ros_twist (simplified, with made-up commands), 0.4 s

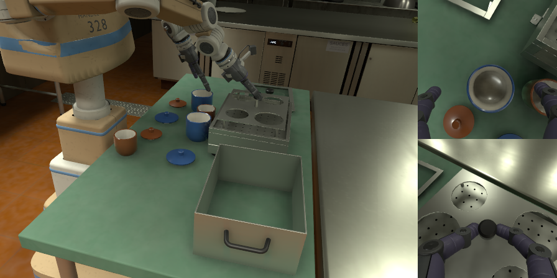R 573 36 966, 59 34 -73, 50 -87 0, 17, tips 0 -17 145, 0 16 146. L 347 206 922, 36 25 -90, 57 -82 0, 125, tips 0 71 146, 0 -70 147. Base. Camera 642 -928 1343, -19 85 -50, 97 25 6

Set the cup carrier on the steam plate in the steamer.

right_twist: {linear: {x: 0.001, y: 0.000, z: 0.001}, angular: {x: 0.00, y: 0.00, z: 0.00}}
right_gripper: {position: 0.003}
right_thumb: {thumb_x: 0.000, thumb_y: -0.059, thumb_z: 0.031}
right_index: {index_x: 0.000, index_y: 0.080, index_z: 0.050}
left_twist: {linear: {x: 0.006, y: -0.004, z: -0.060}, angular: {x: 0.00, y: 0.00, z: 0.00}}
left_gripper: {position: 0.101}
left_thumb: {thumb_x: 0.000, thumb_y: -0.032, thumb_z: 0.000}
left_index: {index_x: 0.000, index_y: 0.030, index_z: 0.000}
cmd_vel: {linear: {x: 0.000, y: 0.000}, angular: {z: 0.000}}
